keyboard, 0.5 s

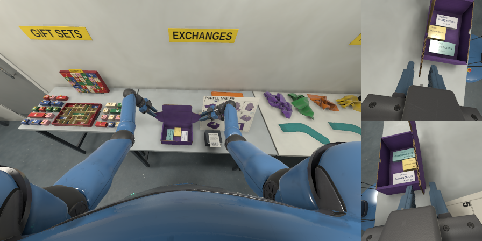R 155 756 524, -76 64 2, 4 1 100, 30. L -194 719 539, 53 85 1, -4 4 -100, 30. Base. Camera 928, 0 84 55, 100 0 0

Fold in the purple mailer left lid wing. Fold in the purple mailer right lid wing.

R> a31 f23 w1 x14 L> d26 f34 s2 k3 x14
